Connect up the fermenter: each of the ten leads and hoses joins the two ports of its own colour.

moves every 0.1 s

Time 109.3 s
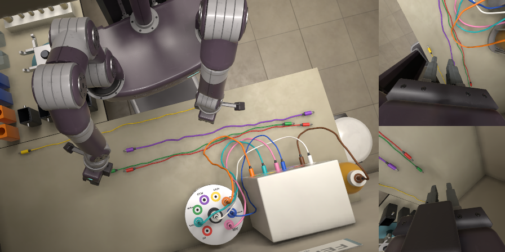C581 R422778251478591465479461410024e435661295 L515779309508600502476504403026e514657332

R436525513511497517500 L468516522507479491500
R438524514510496519500e472522454 L472524515507480489500e480512491
R437523516510494520500e483514468 L477529511506480487500e462531475
R439522518511494520500e467533469 L482531507504482485500e475519478
R438522522513494520500 L487533505503483483500e462539473
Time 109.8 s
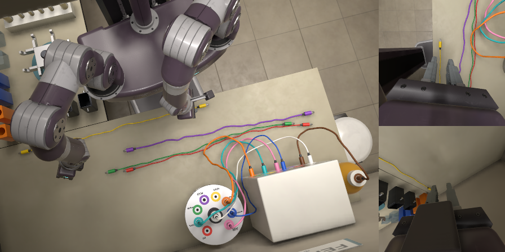C581 R389791258451585479497475403024e420673278 L502791316527595517514514402026e496670324

R440523527513495519500 L490532504503484482500e463542474
R443523530512496518500 L493531504502485482500
R447525534510497516500 L497530505501486481500
R453527535508496515500 L501528505501487481500
R462534531505496513500 L503529506501489482500
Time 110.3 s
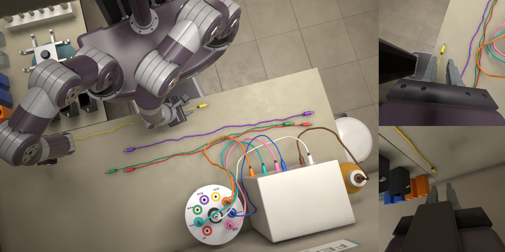C581 R359805272430570490509496401024e397695273 L499807318551580532543507410026e480694313

R475539520503497509500 L505531506500491485500
R485538511 L507531507500494490500
R493530505 L507525505500498496500
R498519502500500501500 L505515503
L502506502
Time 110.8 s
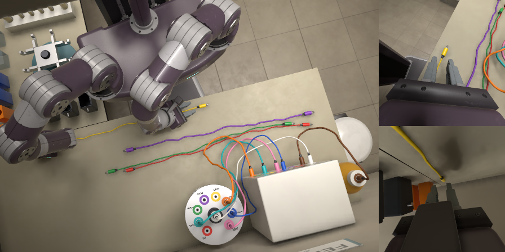C581 R351822278424565490512500401024e388716275 L502821320561570537552500414026e475712309

R501501501
L500500501499500500500
hold
hold
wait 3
R502499501 L502500501
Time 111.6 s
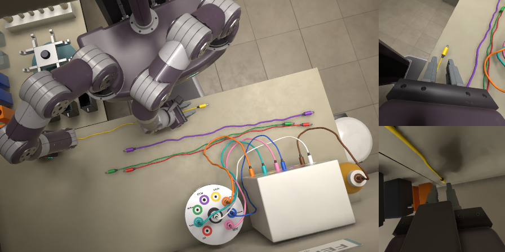C581 R351822278424564490512500401024e388717275 L502821320560571536552500414026e475712309

hold
L502500501
hold
hold
R486502498 L513506506
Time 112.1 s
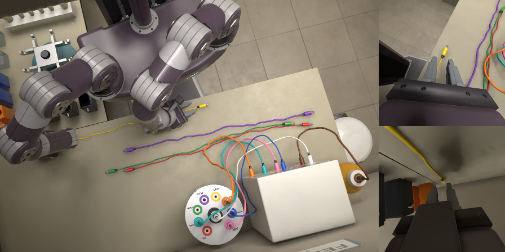C581 R351822278424564490512500401024e388717274 L503822320560571536552500414026e475712309

R473506495 L525513510
R472510496 L525515511
R481511498 L518514509500500500500
R488510498 L512511506
R494507499 L507508504
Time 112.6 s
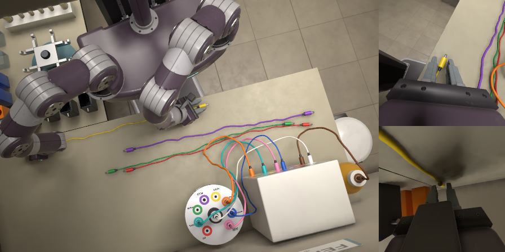C581 R339828276424564490512500401024e381721278 L512829325560571537552500415026e480718307

R498504500 L503505502
R499502500e496504498 L502503501
R499502501 L501502501
R500502501 L501502500
hold
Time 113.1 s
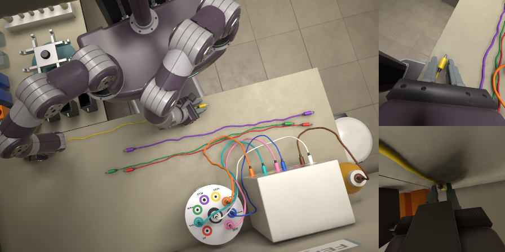C581 R339829276424564490512500401024e380723278 L513830325561570537552500415026e480720307

hold
R501499500501500500500
R501499501501500500476 L501502501500500500474
hold
hold
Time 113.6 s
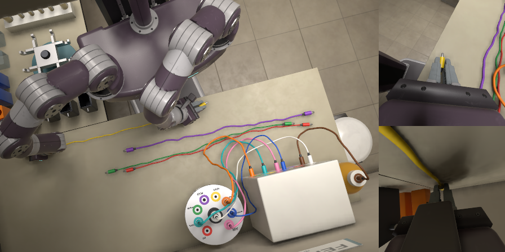C581 R339829276424564491512500401012e380723278 L513830325561570537552500415012e480720307

L501502501499500501500
hold
hold
R509493499 L500493500
R519486497 L499483499499500501500
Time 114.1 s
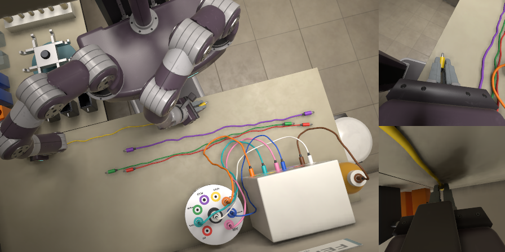C581 R341828275424565491512500401012e381723277 L513828325560571537552500415012e480719307

R532479494499502497500 L499471496498502505500
R543476492497505493500 L499463494497504510500
R552475490496509487500 L503461491495506515500
R559476488495512481500 L507463488493509518500
R561478487495513479500 L512465485492511517500
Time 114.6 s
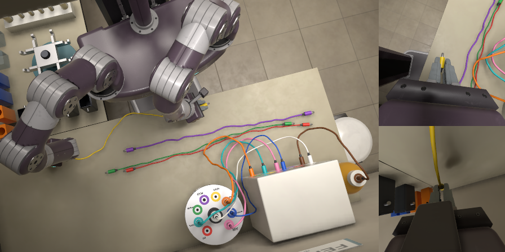C581 R366816270438578495498493400012e397705268 L514810320544587524542504409012e489694310

R563479486495513478500 L515464482492513516500
R564480485495512478500 L519465480492515515500
R564480484495511478500 L522466479492517513500
R564480484496509478500 L524467477492518510500
R564479485496508478500 L526467476492519508500
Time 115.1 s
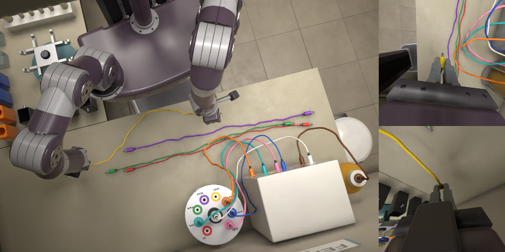C581 R400805262470595497476490404012e417683267 L524792308524597501513497401012e511670322

R564478484496507479500 L527469476491520505500
R564478484497506480500 L527471477491521503500
R565477484497504480500 L528472476491522501500
R564477484497503480500 L528474476491521499500
R563475484497502481500 L528478477491521497500
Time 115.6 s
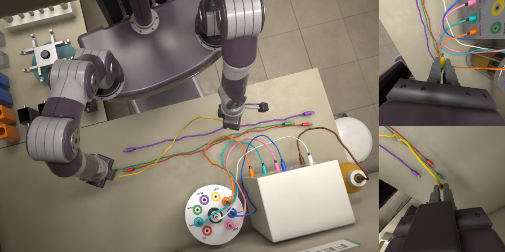C581 R433794254503600493465495406012e430670272 L538779296515596478476482405012e524659335

R563474484497501481500 L527480477491520495500
R564473485497499482500 L527482478491520494500
R563472485497498482500 L526484479491520493500
R563471486497496483500 L525486479491520492500
R561470487497495484500 L523489480491519492500
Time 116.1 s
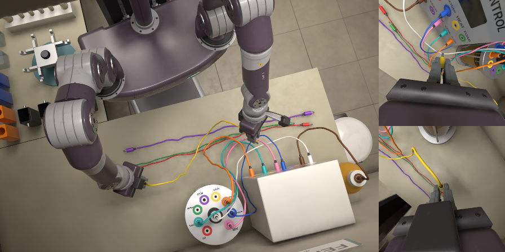C581 R466780247532594489468500405012e441663279 L552771284513590458440473424012e529660343

R559470488497494485500 L521493481491518492500
R555472489497494486500 L520496482491517491500
R556472490497493486500 L519500482490517490500
R559470490497491486500 L519504482490517490500
R561472490497490487500 L515511484490517489500
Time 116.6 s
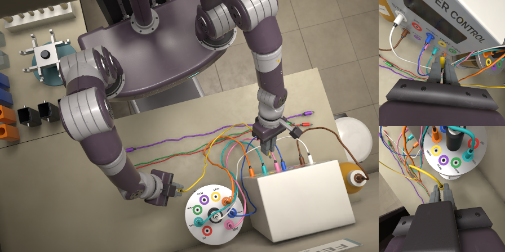C581 R496766242554584491481502402012e449660283 L562771274510580440416475452012e533670345

R563477490497490488500e510503498 L510517486490517489500e512528493
R557489491497492490500e523511490 L506524488490515490500e513529490
R547504492498495494500e523516485 L504528491492511492500e515529486
R533512493499497497500e521517485 L502526494495507495500e513523485
R520514495499499498500 L500521496e510515486
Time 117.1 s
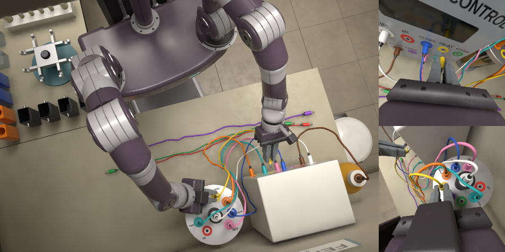C581 R520765238563577495492501400012e461666279 L565784268506570429405482475012e539683340

R509509497 L499512499e506507490
hold
hold
R499499501
hold
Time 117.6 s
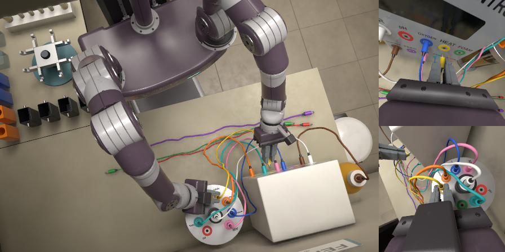C581 R522767237564577495491500400012e462669278 L565786268506570429405482474012e541685337

L500500500
hold
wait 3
L499499501
R498500501 L498499501
hold
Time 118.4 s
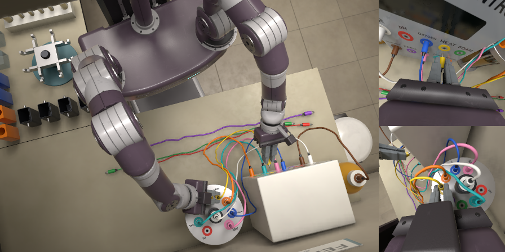C581 R522767237564577495492500400012e462669277 L565786268506570429405482474012e541685337

L498499501
hold
hold
R500503500499500500500 L500499496500503500500
R500507500498500500500 L501499491500505499500
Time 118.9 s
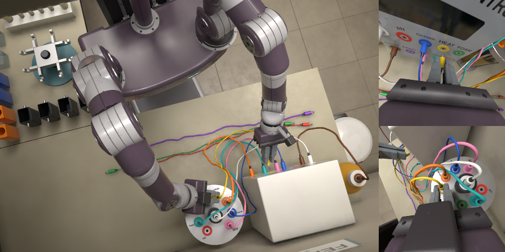C581 R521768237564577494492499400012e463669277 L565786267504570429404482477012e542685337

R500508500 L502499491
R499507500 L502498493
R499507501 L502498493
R499507501 L501498493
L500499495
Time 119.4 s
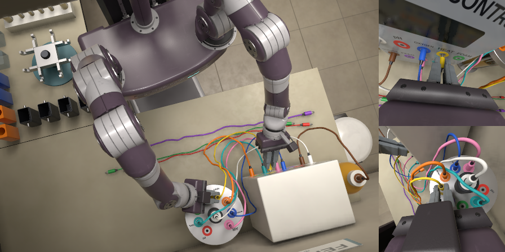C581 R522771237565575493491498400012e463671276 L566786264504570429404483478012e543686334

R499508501
hold
hold
R499502501
R499498501
R499497501
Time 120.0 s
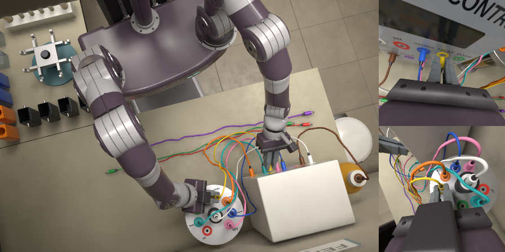C581 R521771237564576493491498400012e463671276 L566786263504570429404483478012e543686334

R499496501
R498499501
R498501501
R499505500
R499506500
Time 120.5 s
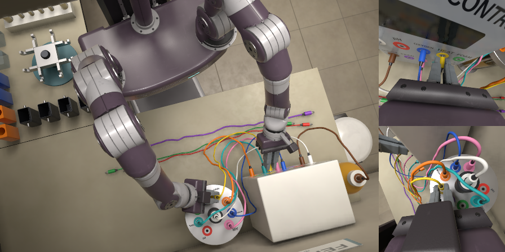C581 R521771237564577493491498400012e463671276 L566786263504570429404483478012e543686334

R499505501
hold
hold
hold
hold
R499503501500500501500 L501498496499500500500
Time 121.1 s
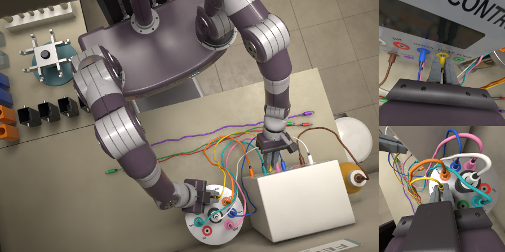C581 R521772237564576493491498400012e463672275 L566786263504570429404483478012e543686334

R499506500501500502500 L502497492498500500500
R499510500 L504496489497500499500
R499513500502500502500 L505495486
R499514499502500503500 L506495484496500498500
R499515499502500504500 L506495484
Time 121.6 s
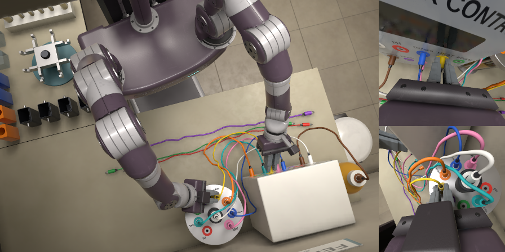C581 R521774237564577494491499400012e464674274 L567786261504570428404483479012e544687332

L505494485
R500511499502500503500 L505494485496499499500
hold
hold
R500507500500500502500 L504496490497500499500
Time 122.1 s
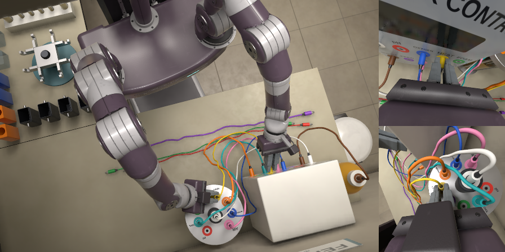C581 R521774237563577494492500400012e464674274 L567786261504570428404483478012e544687332

R500502500499500500500 L502498495498500500500
R500499500499500500500 L500499499499500500500
R500497501499500500500 L498500503500500500500
R500496500499500499500
L498500503
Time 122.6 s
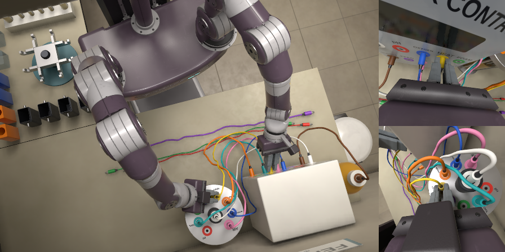C581 R521774237564577494492499400012e464673275 L567786261504570428404483478012e543686333

hold
hold
R500497500499500500510 L499500502501500501510
R499498500499500500506 L499498502500500501506
R493494502 L499494507
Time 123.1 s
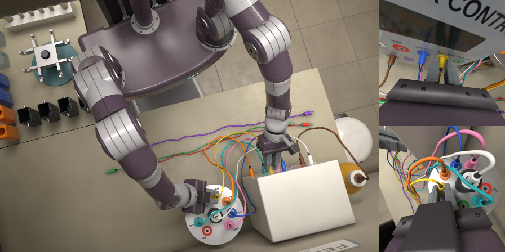C581 R521774237563577494492498400018e464673275 L567786262503569428404482478018e544686333

R486489504 L498488515501500500500
R476487513501499501500 L498481527504497501500
R468490523502499505507e491491506 L499477537507494503507e494466517
R463499534504497512500 L503481541512488505500
R462508541505495519500 L506489540517483507500
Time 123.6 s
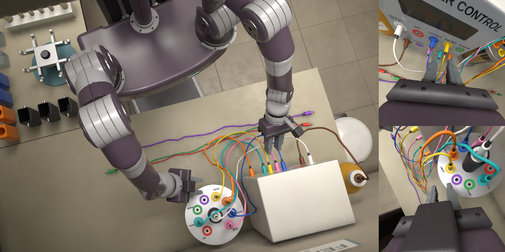C581 R506770248555584498495501400025e458664280 L567777278508578438409481464025e541673341

R463515543506493523500 L510497540518480507500
R464518542506493525500 L514501542517478506500
R465520540504494525500 L517507542516477504500
R465520538502494525500 L520512541515476503500
R464521535501494526500 L525518539512474500500
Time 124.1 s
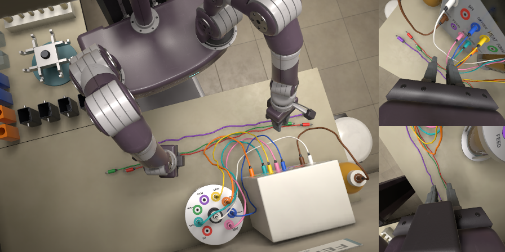C581 R488780268514599508503508400025e462660286 L575780299519593468432489427025e543664341

R464523532500494526500 L528523535510473497500
R464525528499494526500 L530526529508473494500
R465525522498494525500 L530528524506474491500
R464527517496494525500 L531530520504474488500
R465528513495494525500 L530529517503475486500
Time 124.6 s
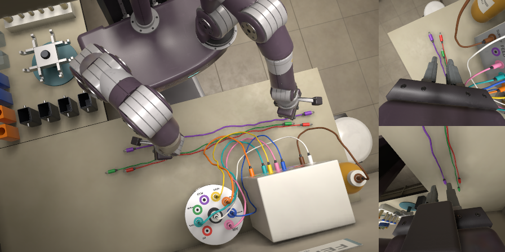C581 R469794280469595504510507401025e476669286 L591795312541591492472504404025e541683344

R467529508494494525500 L528528513500476483500
R470530503494494525500 L526528509498477481500
R473530501493494524500 L523528505497479479500
R476530500493494523500 L519527504497481479500
R480532499493494520500 L515527503496484480500
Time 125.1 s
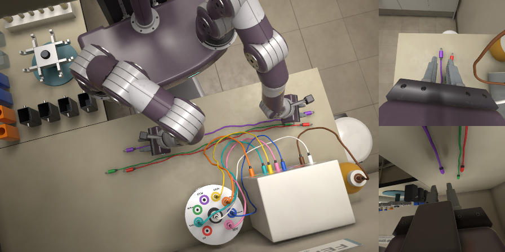C581 R456810281432573490518502402025e494696287 L604810316567573511512505401025e546703333

R483532499494495516500 L511528502496488483500
R488528499496497509500 L508526500498493489500e511534477
R492521499 L505521499e515521477
R496512500 L501512499
R498504501 L499503500
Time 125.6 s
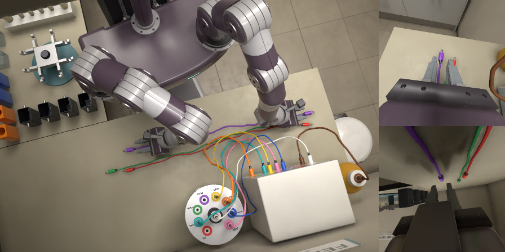C581 R452821280425564484521500402025e499715287 L607821315575564516521500402025e551718324

hold
L499499501
hold
hold
hold
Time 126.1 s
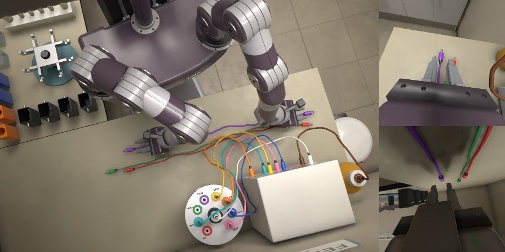C581 R452821280425564484521500402025e499715288 L607821316575564516521500402025e551718324

hold
R491505499e501507491 L506507503
R484511497 L514515504499499500500
R481514496 L517518504
R483513497 L515514504
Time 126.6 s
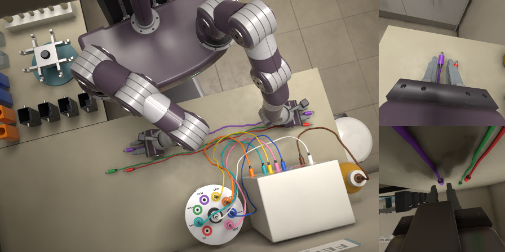C581 R446826278425564484521500402025e498720283 L613827317575564516522500402025e554723324

R486511499 L511510504
R491508500 L507506502
R494505500500499500500 L503504501
R497503499 L501503501
R498502499 L500502501
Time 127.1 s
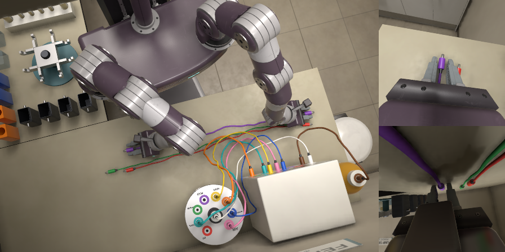C581 R443829278425564483522500402025e496724281 L616831318575564516521500402025e557728325

R499502500 L500501501
R499501501
hold
hold
R500500501501500499475 L500501501500500500475
hold
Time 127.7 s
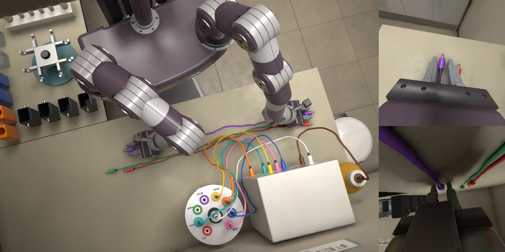C581 R443830278425564483522500402015e496725281 L616831318575564517522500402017e557728325

hold
hold
hold
hold
R501490501 L500491502
R503477501500501499500 L500479504499502501500
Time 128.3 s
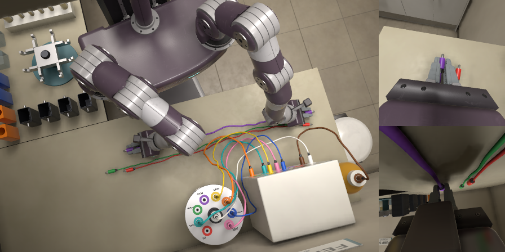C581 R443827278426565484522500402014e496723281 L616829318575564516521500402014e557727325

R508463499499503493500 L500465507501507505500
R513454497498504487500 L498456509502513510500
R521449492498507481500 L496452508503518513500
R528450485497509476500 L495452505503522515500
R534452479497509474500 L494451497502524515500
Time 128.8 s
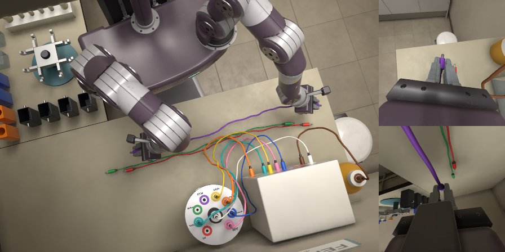C581 R454803273448585487510491401014e486689281 L615806321562578497491504400014e556700338

R539454475497509473500 L491449489501525514500
R542454472497509473500 L485448481499526513500
R542454471497509473500 L479449473497526512500
R542455471497509472500 L471454467495527510500
R543454469497509472500 L465461460493527509500
